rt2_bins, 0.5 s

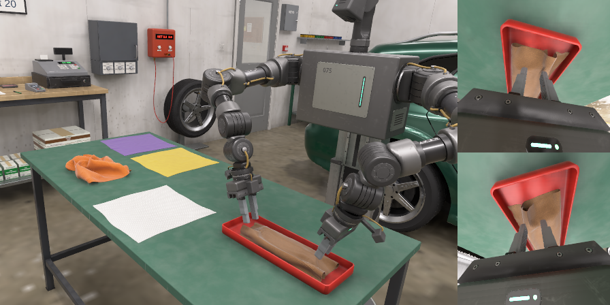R 547 -14 867, 0 34 -94, -100 1 0, 28. L 532 231 867, 0 -34 -94, 100 -1 0, 27. Base. Camera 1288 619 1389, -67 -67 -31, -72 69 5

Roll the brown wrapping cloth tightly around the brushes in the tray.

0 128 127 127 128 128 128 190 128 128 127 130 128 128 192 128 128 128
